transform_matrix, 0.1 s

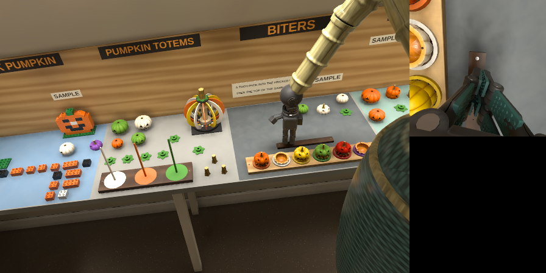R 661 -256 34, -1 0 -100, 71 -71 0, 1. Base. Camera -64 557 1054, 65 -37 -67, -58 -81 -12
matrix: 0.709 0.706 -0.005 0.661 0.706 -0.709 -0.001 -0.256 -0.004 -0.003 -1.000 0.034; gripper: 0.001
base: 0.000 0.000 0.000

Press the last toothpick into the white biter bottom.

matrix: 0.709 0.705 -0.005 0.661 0.705 -0.709 0.000 -0.255 -0.004 -0.004 -1.000 0.058; gripper: 0.000
